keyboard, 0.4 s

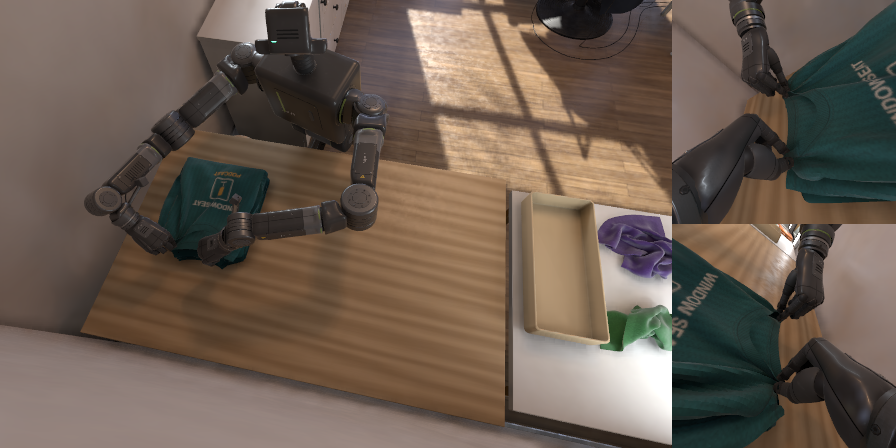R -514 983 367, 4 100 -2, 84 -5 -54, 0, tips 15 38 126, 17 52 126, 6 45 64, -10 42 57, -22 41 51. L -363 983 336, -5 100 0, 99 5 12, 0, tips 15 -40 125, 16 -53 126, 7 -45 64, -10 -42 57, -22 -41 51. Base. Camera 1070, -1 92 40, 100 1 0

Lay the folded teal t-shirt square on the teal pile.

R> a3 w3 e1 z21 thumb 0 -18 1 index -2 18 0 middle 0 -1 7 ring 0 0 5 little 0 0 5 L> d2 f1 w1 q1 z18 thumb 0 16 1 index -1 -17 1 middle 0 1 6 ring 0 1 5 little 1 1 6
